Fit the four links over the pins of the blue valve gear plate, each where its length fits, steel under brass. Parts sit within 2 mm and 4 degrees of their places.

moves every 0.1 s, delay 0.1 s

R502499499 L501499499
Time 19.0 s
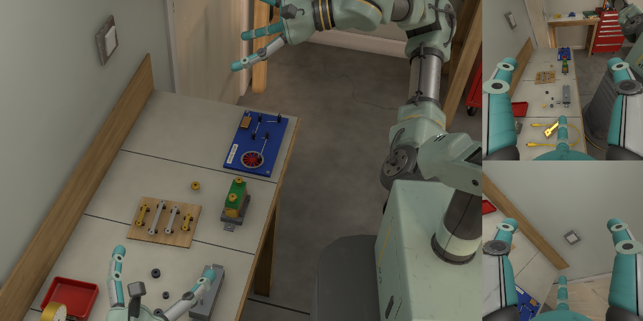C548 R499673489404527507499473596142t500418647i571541647m429541647e603691524 L471706369522534591590458494142t500582647i571459647m429459647e496739292

B500500494
B500500479
B500500461
B500500449
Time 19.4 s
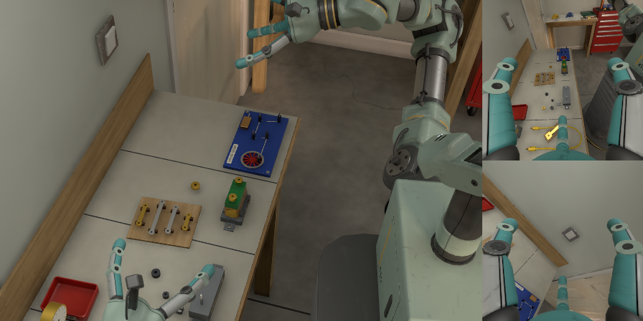C548 R505673494405528513505473596142t500418647i571541647m429541647e612691523 L470706376527534590590457489142t500582647i571459647m429459647e491739298

B500500447
B500500453
B500500468
B500500486
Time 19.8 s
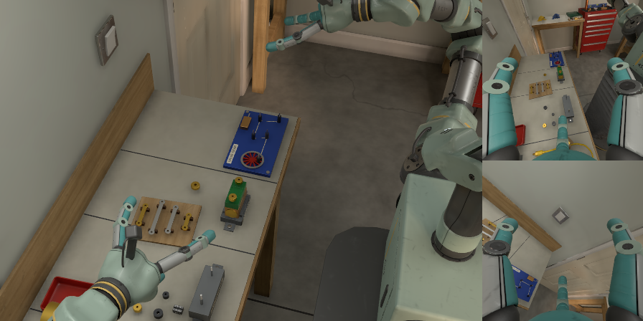C548 R522673506407528525518473595142t500418647i571541647m429541647e630691518 L471706393540534585587458476142t500582647i571459647m429459647e480739312

hold
hold
hold
hold
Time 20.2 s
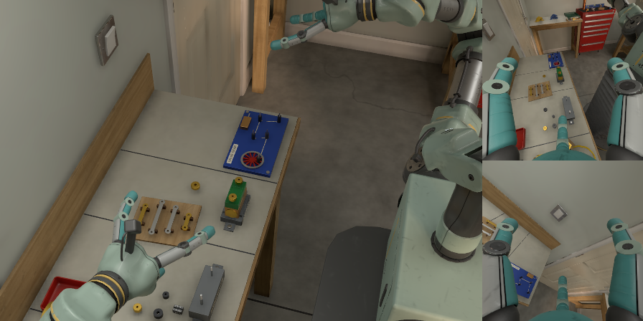C548 R522673505407528526518473595142t500418647i571541647m429541647e631691518 L470706393540534585587457476142t500582647i571459647m429459647e480739313

hold
R501500500
R501503501499500500500
R499509505497501499500
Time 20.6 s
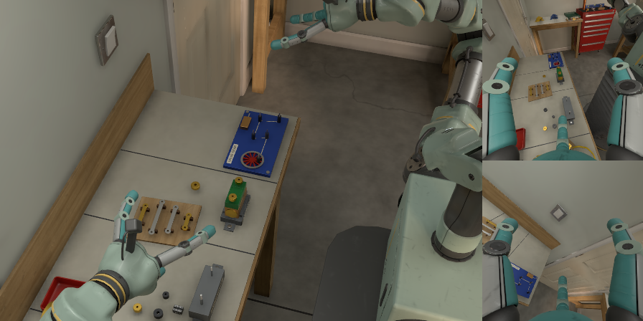C548 R522673506407528526518473595142t500418647i571541647m429541647e631691518 L471706393540534585587458476142t500582647i571459647m429459647e480739313

R498517510495502499500
R495527514492502498500
R491536515490502497500e481534516
R486544514489502495500e474539518
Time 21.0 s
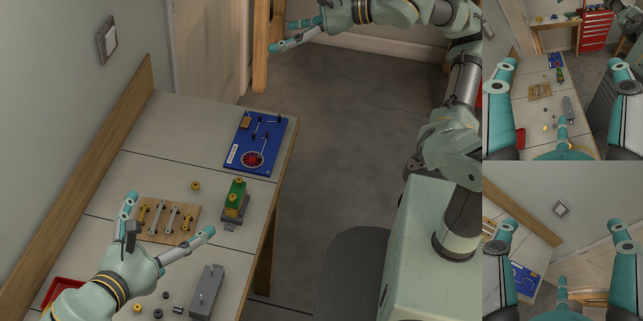C548 R521679509408531525519479596142t500418647i571541647m429541647e629696521 L470706393540534585587458476142t500582647i571459647m429459647e480739313

R480551508488501494500e466543519
R474556500488499492500e458546518
R467558489488497491500e449546516 Le500501501
R462558478490495490500e438544514
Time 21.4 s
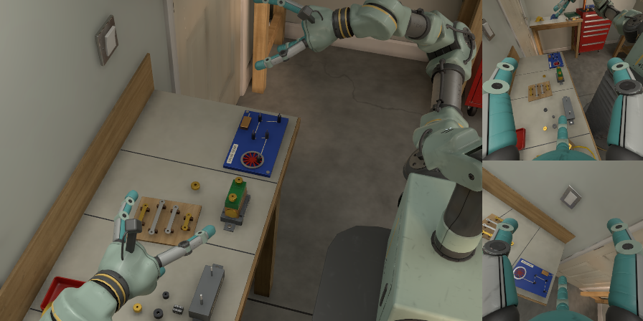C548 R514696512411540521518490598142t500418647i571541647m429541647e620709526 L470706393540534585587457476142t500582647i571459647m429459647e480739313

R458555466492493490500e431541510 L501499498
R455550454495491489500e422533505
R455543445498490489500e419524500
R458535439501489490500e417514493
